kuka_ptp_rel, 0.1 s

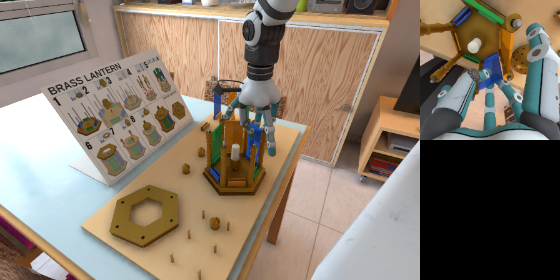R joints 14 26 122 0 35 84, 478 -101 139, -4 0 -100, -13 -99 0, 4, tips 0 -9 148, 93 -31 143, 7 8 147, -6 7 148, -93 -30 143. Torso joints 693. Camera 146 329 488, 63 -52 -58, -64 -77 -1

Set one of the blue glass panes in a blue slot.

GRIP(4.6)
